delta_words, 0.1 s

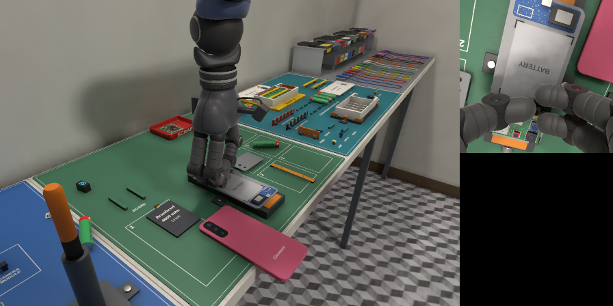R -16 316 473, 1 100 0, -42 0 -91, 0, tips 0 -12 159, 15 8 159, -15 11 160. Base. Camera 349, 0 49 87, 100 -1 0

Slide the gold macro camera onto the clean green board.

R left 11 down 3 away 1 tipaway 0 open 1t500501499i500500500m500497499 B500500500
